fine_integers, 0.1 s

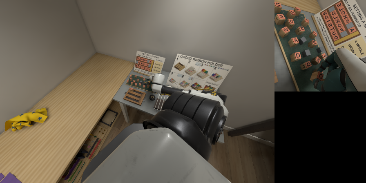R 326 -525 73, -8 -12 -99, 85 -53 0, 6, tips 15 32 124, 15 62 125, 7 44 65, -10 41 58, -21 40 52. Base. Head -44 55. Camera 41 -57 737, 41 -39 -82, -70 -71 0
32563,-52488,7301,26852,14817,-1927,566,1495,3220,12366,1538,6172,12498,674,4401,6540,-954,4062,5755,-2121,4001,5200,0,0,0,-7745,9657

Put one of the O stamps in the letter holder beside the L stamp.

34190,-50111,8571,27718,13304,-1965,0,1607,4719,11910,1758,4751,12033,674,4501,6340,-1054,4162,5655,-2117,4071,5118,0,-1,3,-7718,9655
